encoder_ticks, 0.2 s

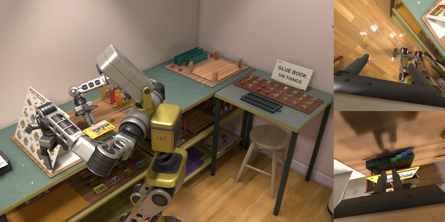R joints 89 35 -106 66 -49 97 -123, 438 -188 82, -57 32 -76, -50 -87 0, 16. L joints 23 117 6 116 127 -104 26, 271 378 329, 0 0 -100, 0 -100 0, 110. Torso joints 370. Base. Camera -422 1243 1185, 23 -81 -54, -96 -27 -1
3061,2448,845,2799,1486,3148,654,16,2306,3381,2114,3365,3490,868,2346,110,370,0,0,2048

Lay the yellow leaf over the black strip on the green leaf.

3049,2444,844,2791,1480,3140,646,13,2306,3381,2114,3365,3490,868,2346,110,370,0,0,2048
